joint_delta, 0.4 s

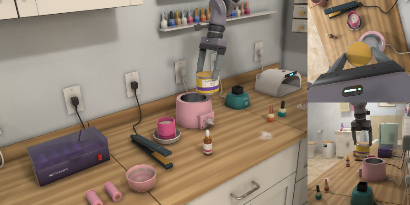R joints 74 55 71 4 59 -97, 263 -560 233, 28 -1 -96, -8 -100 -2, 91. Torso joints 272. Camera 1016 261 553, -48 -80 -36, -84 54 -8

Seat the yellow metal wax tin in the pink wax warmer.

R500630261445589580482
